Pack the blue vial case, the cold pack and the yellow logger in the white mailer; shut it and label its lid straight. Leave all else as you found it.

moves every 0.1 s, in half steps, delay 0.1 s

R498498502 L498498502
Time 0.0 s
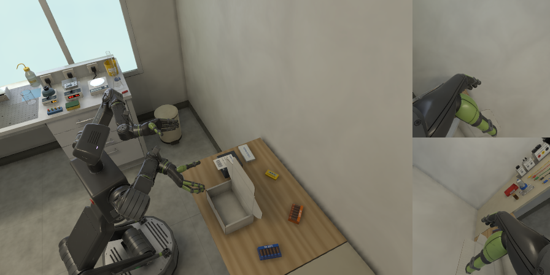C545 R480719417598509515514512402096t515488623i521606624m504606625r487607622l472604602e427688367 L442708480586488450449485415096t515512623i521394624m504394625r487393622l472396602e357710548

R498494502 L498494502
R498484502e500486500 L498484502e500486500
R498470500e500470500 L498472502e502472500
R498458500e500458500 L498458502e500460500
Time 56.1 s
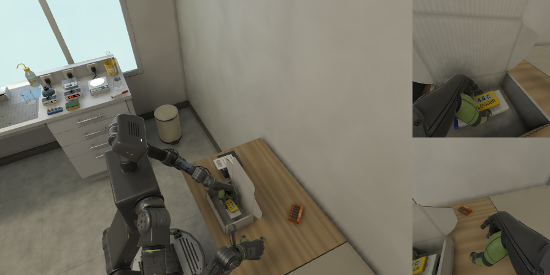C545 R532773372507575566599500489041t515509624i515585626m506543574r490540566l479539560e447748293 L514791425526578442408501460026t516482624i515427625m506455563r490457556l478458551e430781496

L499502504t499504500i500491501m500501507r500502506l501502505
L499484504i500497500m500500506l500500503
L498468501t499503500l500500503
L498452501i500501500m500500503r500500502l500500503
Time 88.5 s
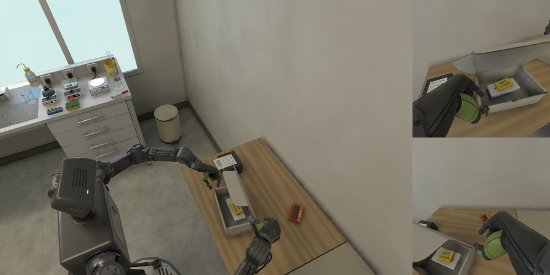C545 R541753380477572565594500533012t515528625i515566626m506543575r490540566l478539560e479742288 L493772443518587454407500464012t515473624i515433625m506458573r490459565l478460558e393753479

L496464596491500496500l500501501
L503460594491498496500r500501501
L515454586489498495500
L530448578487498495500
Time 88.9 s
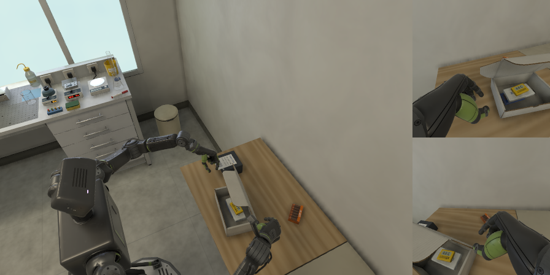C545 R541753381477572565594500533012t515528625i515566626m506543575r490540566l478539560e479742288 L494762465521582447407500463013t515473624i515433625m506457574r490460566l478461559e388747484

L550448556483500494500
L564448533483500494500
L564458508485500494500
L549472494489502495500
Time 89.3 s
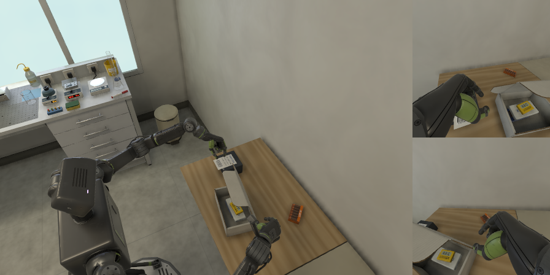C545 R542753381477572565594500533012t515528625i515566626m506543575r490540566l478539560e479742288 L505753474524575438407499464013t515473624i515433625m506457574r490460566l478461559e398743481

L524486494
L505494497499500498500
hold
hold
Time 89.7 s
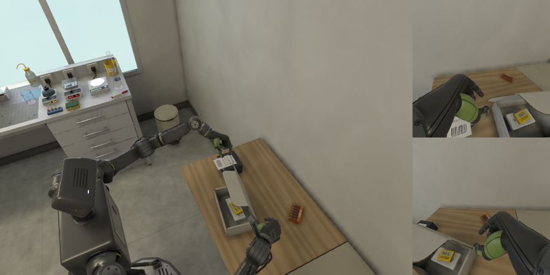C545 R541753380477572565594500533012t515528625i515566626m506543575r490540566l478539560e479742288 L510750473524572435406500465013t515473624i515433625m506457574r490460566l478461559e405740478

R478504480500516500500 L521502491500510500500
R459512467500528500500 L542508480500518500500
R467522483500520500500 L538516466500514500500
R488528514 L521526466
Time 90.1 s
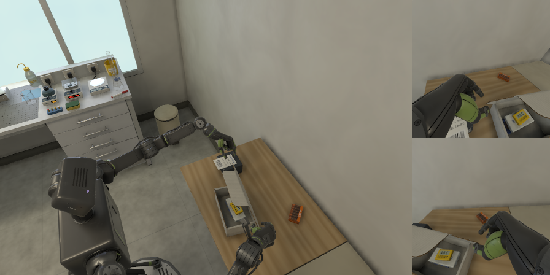C545 R537756377486572568598500520012t515528625i515566626m506543575r490540566l478539560e474744280 L516752469518572433404499473013t515473624i515433625m506457574r490460566l478461559e414737473

R498530532 L513532472
R499528535500500500500 L512530478
R499520527 L509520482
R498514516 L503512486
